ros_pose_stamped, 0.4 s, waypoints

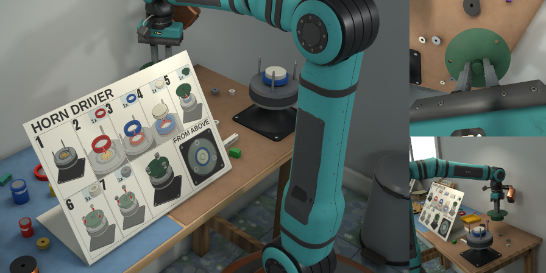R 600 12 131, -1 0 -100, 74 67 -1, 23. Base. Camera -501 712 818, 65 -50 -58, -61 -79 0
pose: {position: {x: 0.6005, y: 0.0125, z: 0.1305}, orientation: {x: -0.408, y: -0.913, z: 0.003, w: 0.003}}
gripper: {position: 0.0231}
base: {forward: 0.0000, left: 0.0000, turn_left: 0.000}

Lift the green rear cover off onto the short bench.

pose: {position: {x: 0.6112, y: 0.0231, z: 0.0540}, orientation: {x: -0.430, y: -0.903, z: 0.000, w: -0.002}}
gripper: {position: 0.0121}
base: {forward: 0.0001, left: 0.0002, turn_left: 0.000}
